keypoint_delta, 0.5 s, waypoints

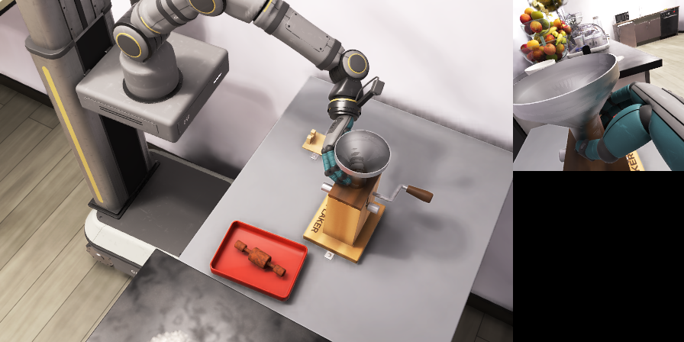R 173 892 640, 46 50 -73, -85 0 -53, 30, tips 14 16 104, 18 59 105, 4 58 105. Camera 1852, -1 81 59, 100 1 0

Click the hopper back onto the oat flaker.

R500497499488500492513501508t499504500i500498500m499499500
